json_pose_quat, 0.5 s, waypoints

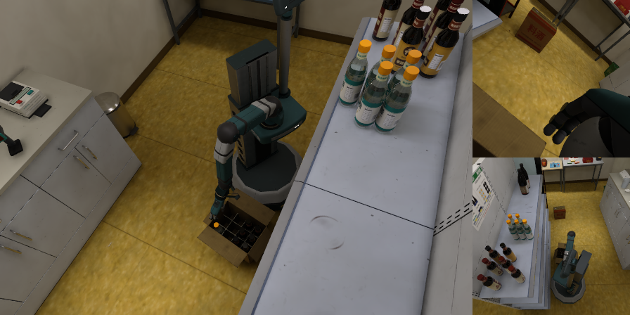R 236 -486 499, 0 1 -100, 31 -95 -2, 42, tips 15 18 124, 21 76 125, 4 76 125. Base. Camera 900 -599 2104, -49 21 -85, 53 84 -10
{"arm": {"position": [0.236, -0.486, 0.499], "rotation": [0.007, -0.987, -0.159, 0.001], "gripper": 0.042, "thumb": [0.015, 0.018, 0.124], "index": [0.021, 0.076, 0.125], "middle": [0.004, 0.076, 0.125]}, "base": [0.000, 0.000, 0.000]}

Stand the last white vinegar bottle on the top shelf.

{"arm": {"position": [0.185, -0.521, 0.313], "rotation": [0.000, -0.994, -0.108, 0.001], "gripper": 0.043, "thumb": [0.015, 0.019, 0.124], "middle": [0.004, 0.075, 0.125]}}
